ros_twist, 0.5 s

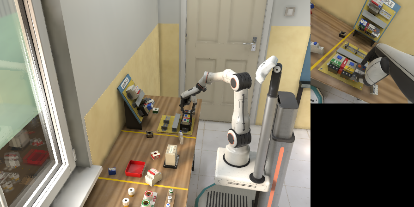R 428 -309 98, 0 15 -99, 100 3 0, 24, tips 21 34 176, 21 94 178, 9 64 89, -15 61 80, -31 59 73. Camera 184 1550 1215, 22 -84 -49, -97 -24 -3

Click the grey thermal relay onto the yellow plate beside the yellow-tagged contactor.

twist: {linear: {x: -0.001, y: 0.001, z: -0.047}, angular: {x: 0.00, y: 0.00, z: 0.00}}
gripper: {position: 0.008}
thumb: {thumb_x: 0.000, thumb_y: 0.000, thumb_z: 0.000}
index: {index_x: 0.000, index_y: 0.000, index_z: 0.000}
middle: {middle_x: 0.000, middle_y: 0.000, middle_z: 0.000}
ring: {ring_x: 0.000, ring_y: 0.000, ring_z: 0.000}
little: {little_x: 0.000, little_y: 0.000, little_z: 0.000}
